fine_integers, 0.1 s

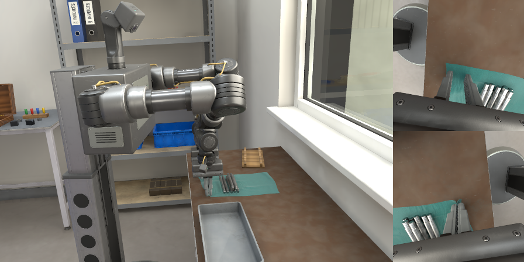R 368 -68 13, 0 0 -100, -99 -14 0, 2. L 349 69 17, 0 0 -100, 99 13 0, 24. Base. Camera 447 -1153 581, -10 95 -29, 99 9 -5
36762,-6850,1324,-23632,20615,6,183,34857,6918,1663,-20709,-23581,-22,2400,0,0,0

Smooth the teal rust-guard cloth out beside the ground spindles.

36859,-6861,1012,-23617,20622,-22,85,34866,6920,1461,-20704,-23573,-13,2400,8,0,-2
